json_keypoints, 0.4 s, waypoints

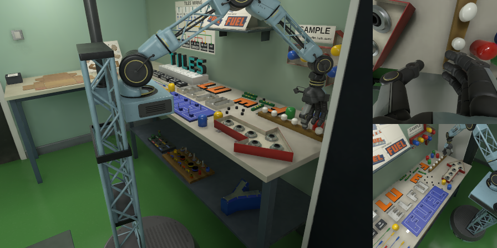R 803 -261 100, -1 0 -100, 97 22 -1, 47, tips 0 -39 176, 30 32 178, 0 31 178, -30 31 178. Camera -162 -1074 630, 34 84 -42, 92 -39 -4
{"arm": {"points": [803.4, -260.7, 219.9, 769.9, -268.6, 100.2, 835.1, -253.7, 99.6], "thumb": [0.0, -38.9, 175.7], "index": [30.3, 31.5, 177.8], "middle": [0.0, 31.3, 178.1], "ring": [-30.3, 31.0, 177.8]}}

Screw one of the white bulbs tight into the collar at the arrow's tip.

{"arm": {"points": [852.8, -268.6, 221.4, 822.5, -261.0, 101.5, 882.6, -276.3, 101.3], "thumb": [0.0, -34.9, 175.8], "index": [30.3, 30.6, 178.8], "middle": [0.0, 31.4, 178.1], "ring": [-30.3, 30.0, 178.1]}}
